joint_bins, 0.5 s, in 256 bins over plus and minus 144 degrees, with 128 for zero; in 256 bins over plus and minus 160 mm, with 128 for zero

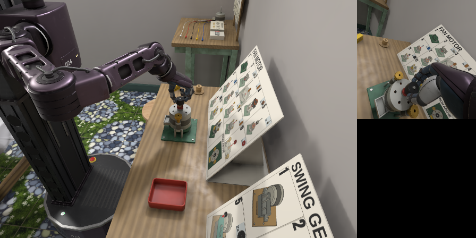R joints 89 46 -89 108 67 -60 39, 530 -85 145, 0 1 -100, 87 50 0, 25, tips 13 19 105, 20 57 106, 5 56 106, -8 34 53, -18 33 48. Torso joints 635. Base. Camera 603 -724 578, -10 77 -63, 99 13 0

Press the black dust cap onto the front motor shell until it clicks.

127 128 128 128 127 129 128 21 130 145 123 127 121 125 128 121 125 127 128 127 128 128 127 128 128 128 128
